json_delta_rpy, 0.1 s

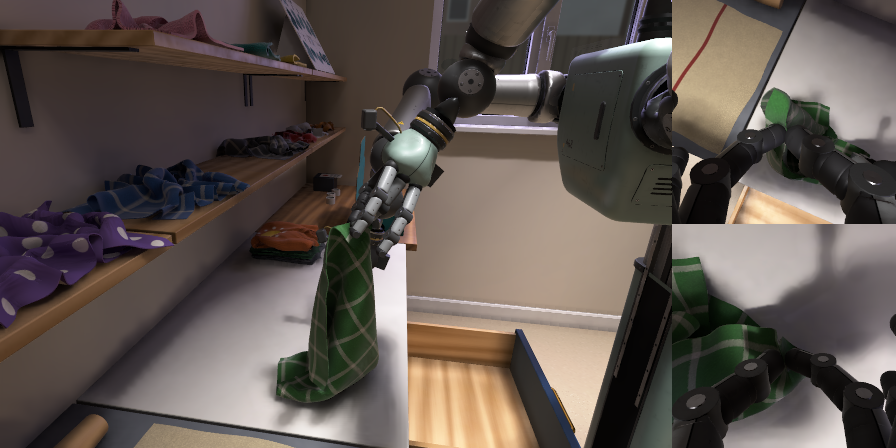R 558 76 856, 31 1 -95, 1 -100 0, 0, tips 0 -9 145, 23 78 145, 0 8 147, -23 78 145. L 509 247 1090, 58 21 -79, 35 -94 1, 0, tips 0 10 145, 23 -78 145, 0 -6 148, -23 -77 145. Base. Camera 445 797 1268, 16 -93 -32, -98 -18 2

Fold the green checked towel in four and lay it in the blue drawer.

{"right": {"position": {"x": -0.5, "y": -2.5, "z": 1.9}, "rotation": {"roll": 0.0, "pitch": -0.2, "yaw": 0.0}}, "left": {"position": {"x": 0.2, "y": 0.1, "z": 0.4}, "rotation": {"roll": 0.0, "pitch": 0.0, "yaw": -0.3}}}
